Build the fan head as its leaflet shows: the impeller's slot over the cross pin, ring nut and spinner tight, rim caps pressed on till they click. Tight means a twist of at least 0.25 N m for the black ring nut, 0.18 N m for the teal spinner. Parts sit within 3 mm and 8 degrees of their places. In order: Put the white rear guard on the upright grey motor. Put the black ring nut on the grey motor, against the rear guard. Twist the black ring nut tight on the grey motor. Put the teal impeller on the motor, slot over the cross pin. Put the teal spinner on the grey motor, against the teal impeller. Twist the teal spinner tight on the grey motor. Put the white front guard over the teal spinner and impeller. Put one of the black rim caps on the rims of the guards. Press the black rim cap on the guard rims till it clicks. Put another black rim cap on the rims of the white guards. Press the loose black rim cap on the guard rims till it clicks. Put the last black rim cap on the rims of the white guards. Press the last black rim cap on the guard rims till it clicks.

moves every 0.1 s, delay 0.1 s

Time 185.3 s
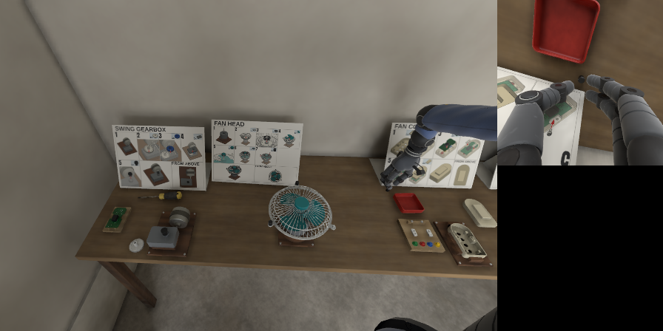C545 R664709426498600500402498479021t500478677i515521678m485521678e660565331

R499515498t500506500m500496500
R499509498t500506500i500495500m500496500
Rt500506500i500495500m500496500
R499499498t500505500i500495500m500496500
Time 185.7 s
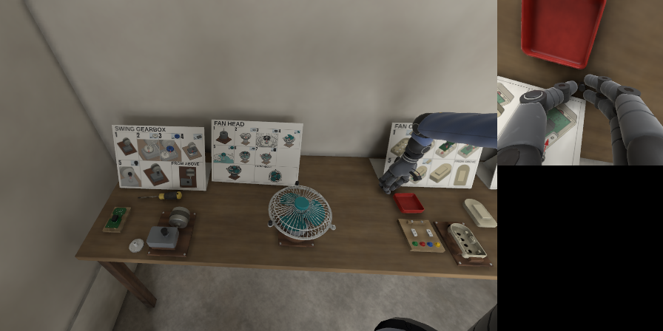C545 R664715425498600499402498479009t500484677i515516678m485517678e658569332

Rt500506500i500495500m500495500
Rt500501500i500495500m500501500
Ri500494500m500501500
Rt500504498i500498499m500497499
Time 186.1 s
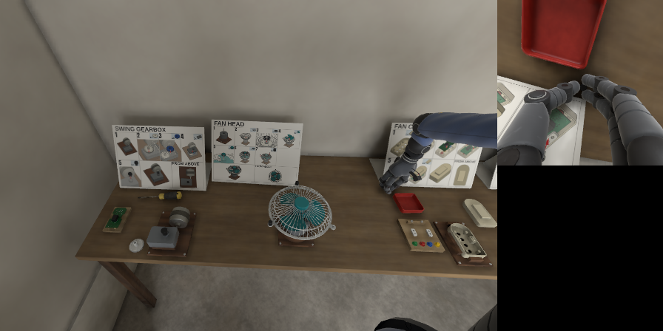C545 R664715426498600500402498479002t500488678i515512679m485514679e658569332

Rt500505498m500495499
R499497498t500506498
R499488498i500498499
R498476498501499499500e503489498
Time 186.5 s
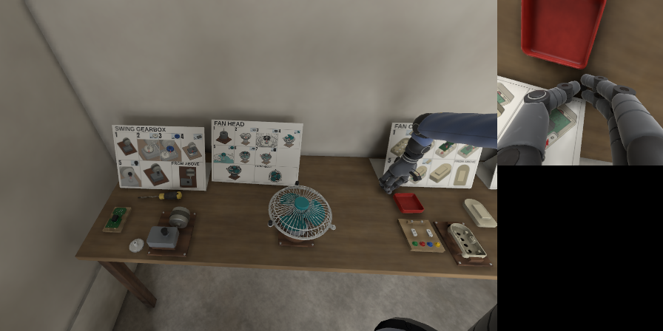C545 R664715426498600500402498479001t500489677i515511678m485514678e658569332

R493461493505494496500e518479480
R484451487510488493500e530473464
R476451478512485491500e534478453
R466454474512483491500
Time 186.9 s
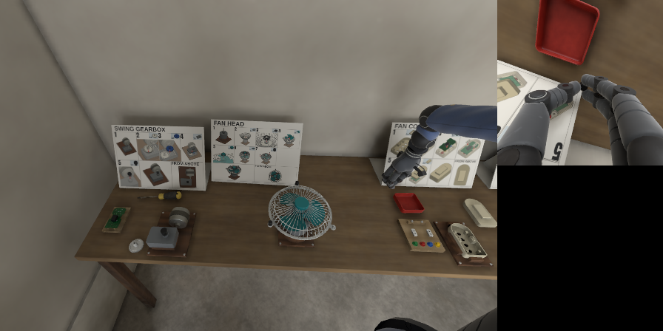C545 R662704424502600505404503473000t500490677i515511678m485514679e667560321

R459462469510483491500
R455466468509483491500
R452471466507482491500
R450474464505482492500
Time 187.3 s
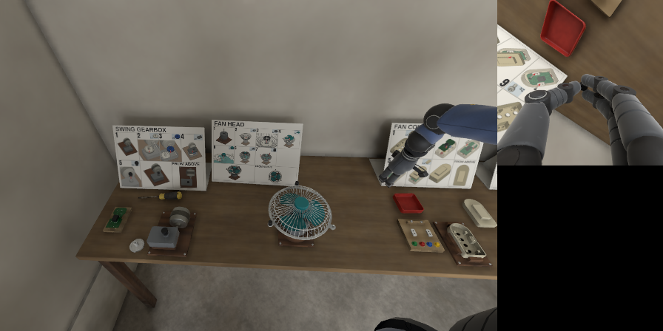C545 R646685413513596525416524451000t500490677i515511678m485514679e679556303

R449477463502482494500
R449479463499483495500
R448482463496482497500
R447484463494482498500e497496508
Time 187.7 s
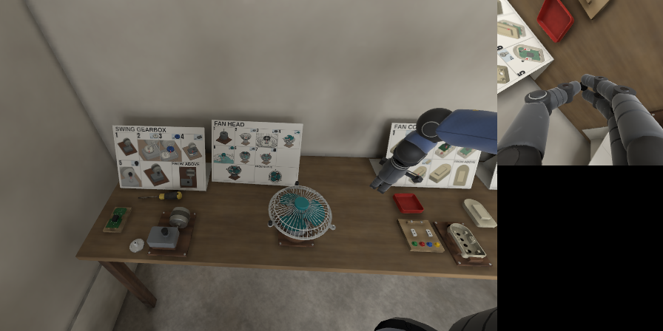C545 R626675398515593534434535433000t500490677i515511678m485514679e682555296

R447486463492482499500e494493515
R447487464491482499500
R447489463489482500500
R448491463487482501500
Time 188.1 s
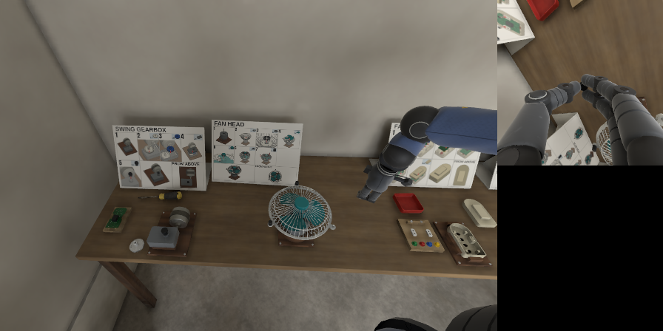C545 R604669383510595529455530416000t500490677i515511678m485514679e680553300

R448493463486482502500
R448494465485483502500
R450497466485483502500e478493537
R454500469486484502500e477493536
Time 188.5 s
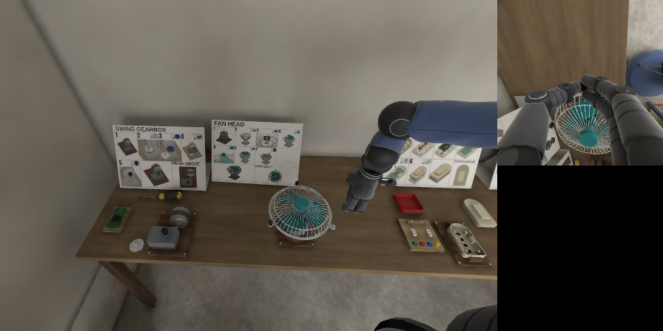C545 R583666368503599514477514404000t500490677i515511678m485514679e674551313

R466504477490489502500
R480507485493493501500
R491505492
R496502496
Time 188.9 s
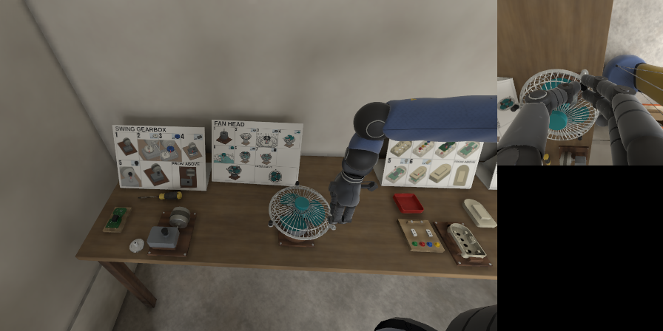C545 R569668358500600500494500400000t500490677i515511678m485514679e666549325

hold
hold
hold
hold
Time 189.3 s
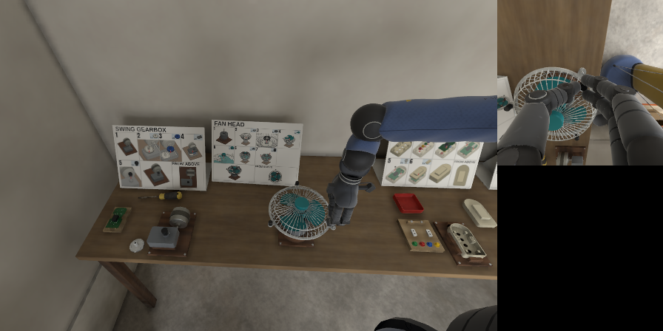C545 R568669357500600499495499400000t500490677i515511678m485514679e665550326

hold
R499499499
hold
R499499499
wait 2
R500500499
R501501498
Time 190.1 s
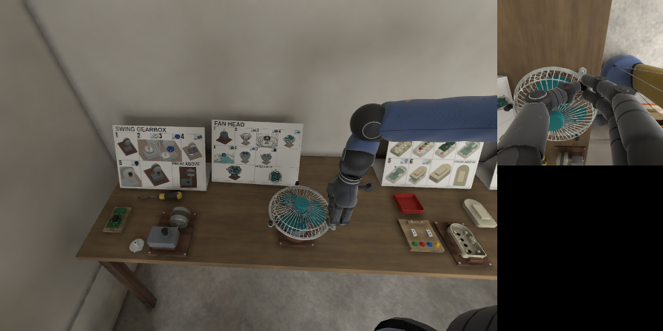C545 R568669358499600499495499400000t500490677i515511678m485514679e665550326

R502503498
R502503499
R502503499
R502503499
